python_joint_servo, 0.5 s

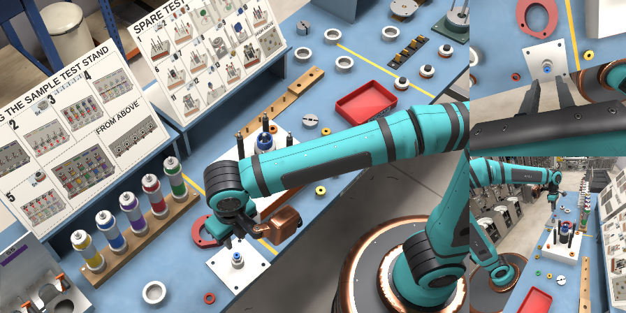R joints -38 -5 107 0 77 -123, 489 334 137, 0 0 -100, -33 -94 0, 29. Camera 134 782 1216, 35 -49 -80, -86 -50 -7
arm.servo_j([-0.663, -0.085, 1.872, -0.001, 1.350, -2.145])
arm.gripper.move(0.029)

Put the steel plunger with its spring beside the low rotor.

arm.servo_j([-0.501, -0.145, 1.770, -0.001, 1.514, -2.306])
